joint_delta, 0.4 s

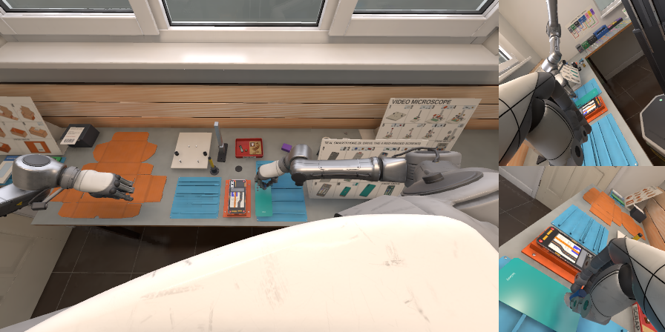R joints 17 56 -63 113 54 -33 -19, 419 -193 77, -2 5 -100, 32 95 4, 4, tips 17 38 133, 25 59 135, 7 59 134, -11 40 67. L joints 42 73 -79 87 -35 64 60, 452 301 240, -9 -29 -95, 30 91 -30, 0, tips 23 -48 87, 19 -50 134, 6 -47 80, -11 -44 71. Torso joints 918. Base. Head -18 60. Camera 118 -20 837, 47 -16 -87, -31 -95 0

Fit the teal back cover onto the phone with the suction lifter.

R503495493490506504489496t503515495i498492497m499493496r500501499 Lt500500500i499499500m500500500r500500500 E501500
